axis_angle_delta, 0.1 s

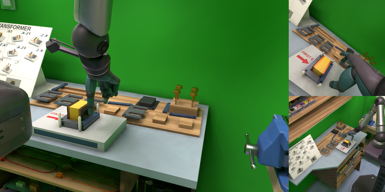R 446 -22 95, 1 11 -99, 99 14 3, 87, tips 15 12 125, 24 130 110, 4 97 126, -10 40 66, -21 39 59. Base. Camera -103 -341 361, 89 29 -34, 33 -94 6

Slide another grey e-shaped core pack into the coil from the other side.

position: 4.9 -1.5 2.7; rotation: -0.96 0.02 -0.27 7.4; thumb: 0.0 0.0 0.0; index: 0.0 0.0 0.0; middle: 0.0 0.0 -0.1; ring: 0.0 0.0 0.0; little: 0.0 0.0 0.0
base: 0.0 0.0 0.0
